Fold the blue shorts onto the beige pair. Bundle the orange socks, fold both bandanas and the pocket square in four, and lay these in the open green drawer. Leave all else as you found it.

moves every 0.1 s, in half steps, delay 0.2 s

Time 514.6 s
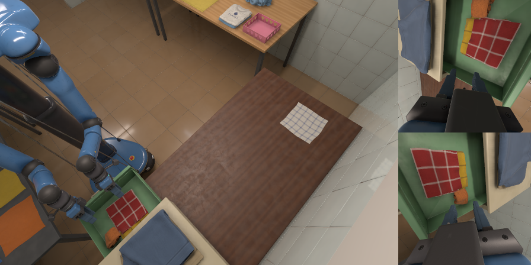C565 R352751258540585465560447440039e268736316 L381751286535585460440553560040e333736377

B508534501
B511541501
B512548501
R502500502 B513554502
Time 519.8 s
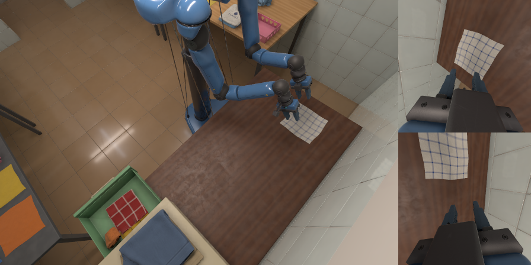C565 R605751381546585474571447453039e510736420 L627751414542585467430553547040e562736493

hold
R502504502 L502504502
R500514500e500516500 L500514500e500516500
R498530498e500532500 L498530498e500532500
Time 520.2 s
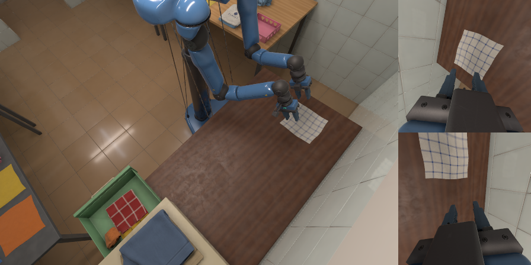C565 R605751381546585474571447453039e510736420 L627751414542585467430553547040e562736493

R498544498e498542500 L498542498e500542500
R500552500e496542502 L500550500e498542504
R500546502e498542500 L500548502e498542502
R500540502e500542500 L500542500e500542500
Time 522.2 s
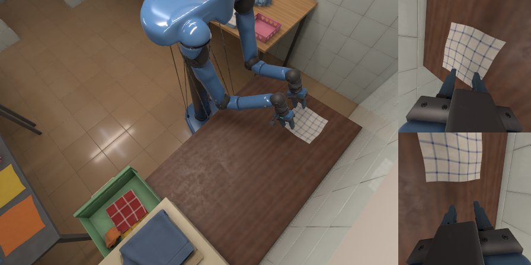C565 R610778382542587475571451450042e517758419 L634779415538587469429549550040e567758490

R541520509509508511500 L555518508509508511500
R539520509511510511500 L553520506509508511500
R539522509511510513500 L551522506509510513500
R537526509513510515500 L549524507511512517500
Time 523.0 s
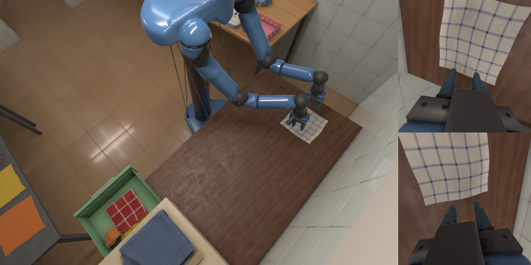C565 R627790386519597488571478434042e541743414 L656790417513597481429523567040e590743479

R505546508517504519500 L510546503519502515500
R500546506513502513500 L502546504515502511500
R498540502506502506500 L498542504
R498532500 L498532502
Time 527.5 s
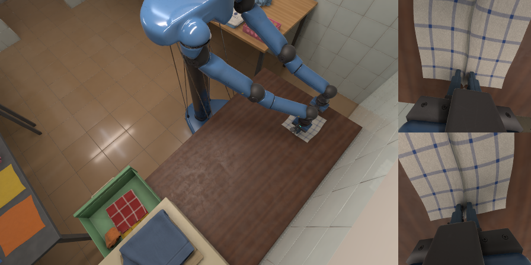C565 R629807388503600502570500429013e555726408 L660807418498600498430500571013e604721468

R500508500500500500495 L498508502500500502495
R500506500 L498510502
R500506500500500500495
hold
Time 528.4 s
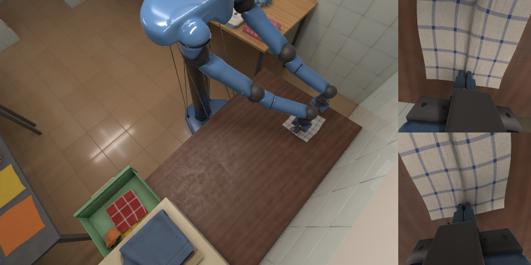C565 R629807388502600502570500429006e554726408 L660807418498600498430500572002e604721468

hold
hold
R500506500
hold
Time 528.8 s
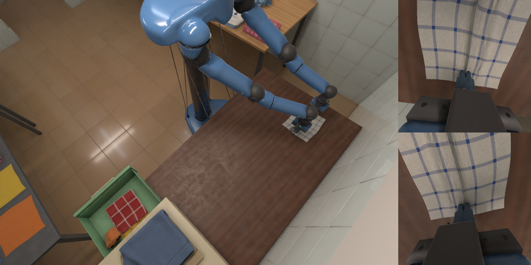C565 R629807388503600503570500429002e555726408 L660807418498600498430500572002e604720467

L498512502
R500508500
L498510502
hold
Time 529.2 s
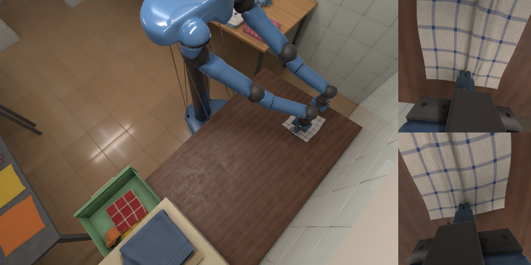C565 R629807388503600503570500429002e554726408 L660807418498600498430500572002e605720467

hold
R500498498500500500500 L500500502498500500500
R500486498498500498500 L500488502496498500500
R500468498498500496500 L500470502494498498500
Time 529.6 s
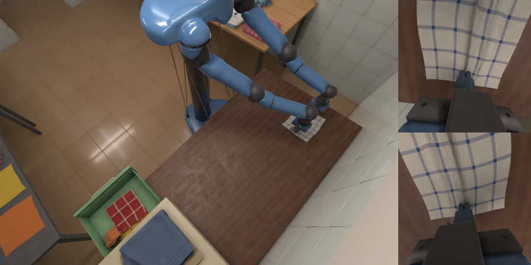C565 R629807388503600503570500429002e554727408 L660807418498600497430500572002e604723468

R496456500498500494500 L498456502494500498500
R496452500496498494500 L496452504494500496500
R498454500493498492500 L498450502494498494500
R498454500493498492500 L500454502491496493500
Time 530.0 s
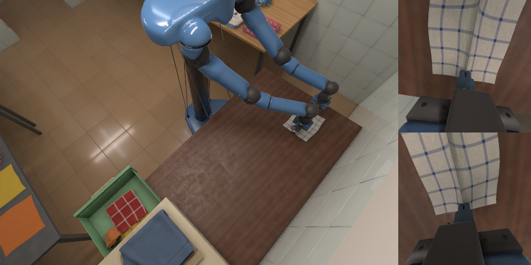C565 R629798387507600500570495429002e549734410 L660799418499600493430505571002e599732473

R498454500491496493500 L500454502491496491500
R498454500491496493500 L496454506493498490500
R498454502491498493500 L494454506493498492500
R498454502491498493500 L494454506493496492500
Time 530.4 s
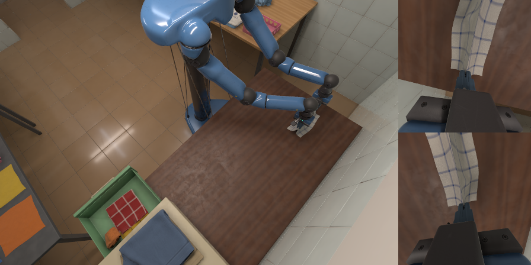C565 R629788388513599495572487431002e545739412 L660788419506599487429514569002e594739477

R498456500491496491500 L494456506491496493500
R500460500491492491500 L495462508491494491500
R504468500491488491500 L495466508491488489500
R510474497493482490500 L495474510493482488500
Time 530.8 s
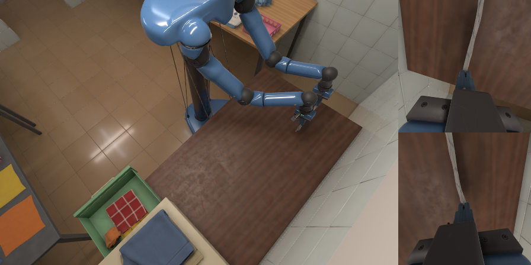C565 R629779388520597489573478435002e542742414 L658779420513597481427522565002e591743480

R516480495493478490500 L495480512495478490500
R522484492493478490500 L493484515495476492500
R528484492493478490500 L493486515495476492500
R530486492495476490500 L493488515495476490500
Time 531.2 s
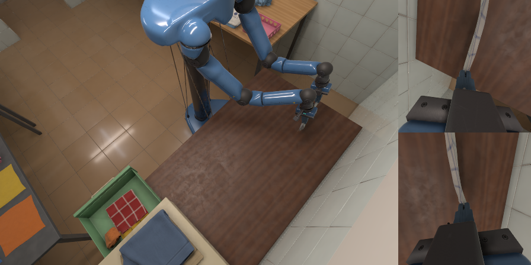C565 R632774387529595488580469448002e542742414 L657774423523595479420531552002e586748483

R530488494495476490500 L493490515495476490500
R528492494495476490500 L493492515495476490500
R528494496495476490500 L495494512495476490500
R526494496495476492500 L495494510497476492500
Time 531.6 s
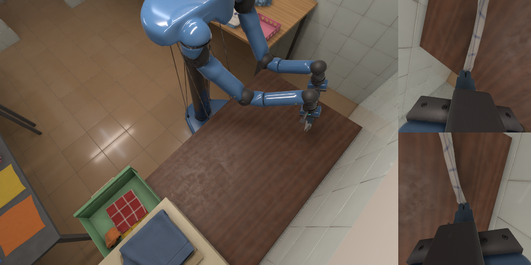C565 R639771386537592491585462464002e543740412 L655772426534592480415538535002e581751485

R526496496498476494500 L493496511500476494500
R526496498500476494500 L491498511500476494500
R524496500500476494500 L491498509500474494500
R526496500499476492500 L490496507500474494500
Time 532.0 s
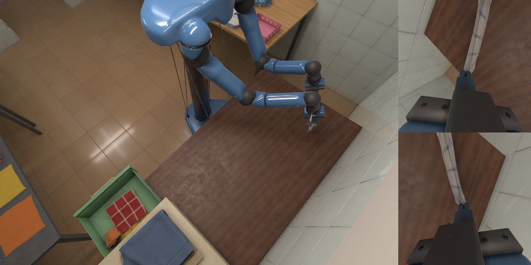C565 R645771385543590497588457481002e545738410 L654771428542590486412544519002e578753486

R526496500499474492500 L488496507500476494500
R526498500500474494500 L486498505500476494500
R528496500498476494500 L488498505500476496500
R522498500498482496500 L490498503500480496500
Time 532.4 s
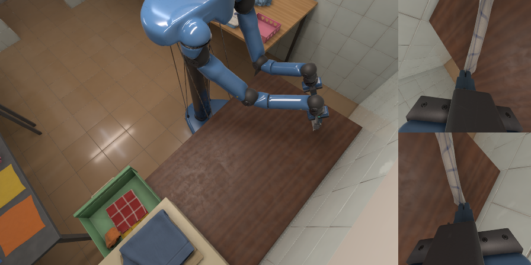C565 R651770386547588505588453499002e548734408 L651770429548588494412548501002e575754486

R516498501500486496500 L492500503500484496500
hold
R502498500
hold
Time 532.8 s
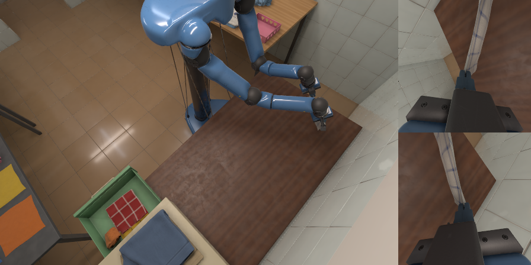C565 R654770386549587510586450508002e551730406 L650770430550586499414550491002e573754485

hold
hold
hold
hold
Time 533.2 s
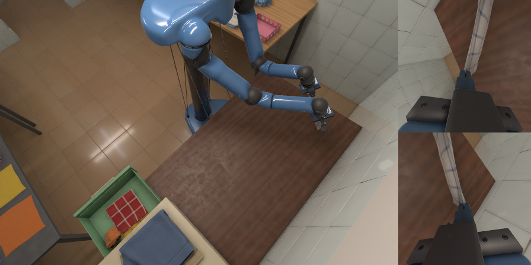C565 R654770386549587510586450508002e551730406 L650770430550586499414550491002e573754485

hold
B499499501
B497496503
R498500498 B493492507
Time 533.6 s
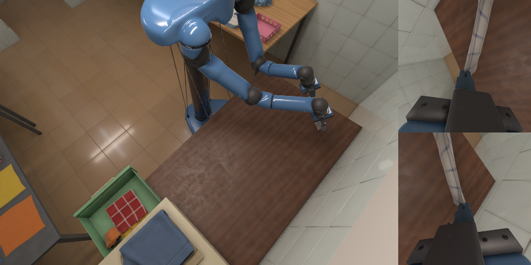C565 R654770386549587510586450508002e551730406 L650770430550586499414550491002e573754485

B489488511
B485483516
B482479519
B478476523
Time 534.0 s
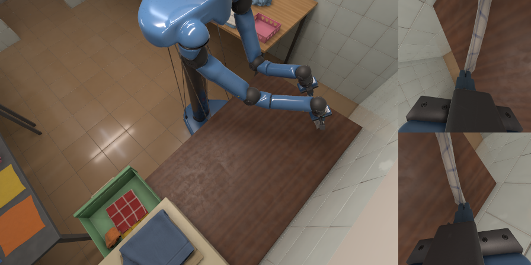C565 R651770390549587512586450511002e547730406 L645770433550587500414550488002e567754486

B475472526
B473469529
B471466532
B468463535
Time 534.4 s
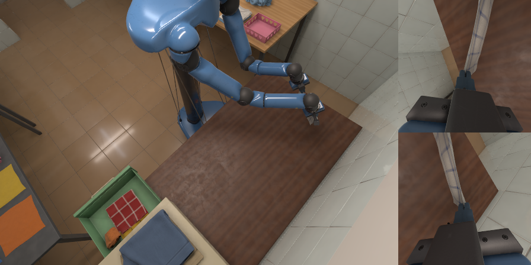C565 R643770398548587516585450518002e537730406 L633770441550587504415550481002e551754487

B466460537
B464458539
B463456540
B462454542
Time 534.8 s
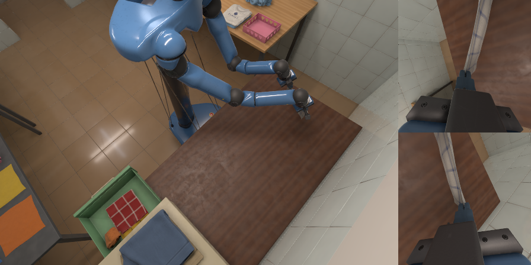C565 R630770409546587521582450527002e524730405 L616770450549586510418550472002e529754487

B461454543
B461454543
B461454543
B461454543
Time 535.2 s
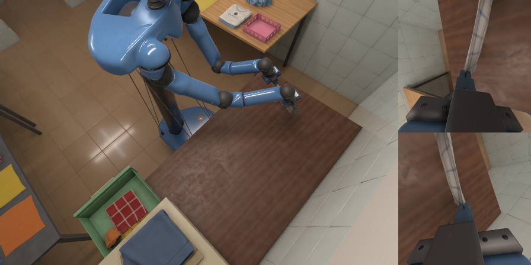C565 R613770419542587527578450538002e509730402 L594770459548586516422550462002e503754484

B462455542
B463456541
B464458539
L500500500 B465459537
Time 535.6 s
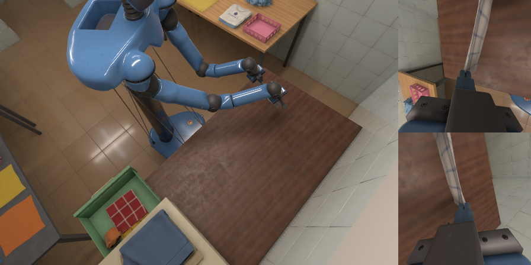C565 R595770427539586532572450548002e495730397 L571770464545586522428550452002e478754477

B467462535
B470465533
B473468530
B475471527
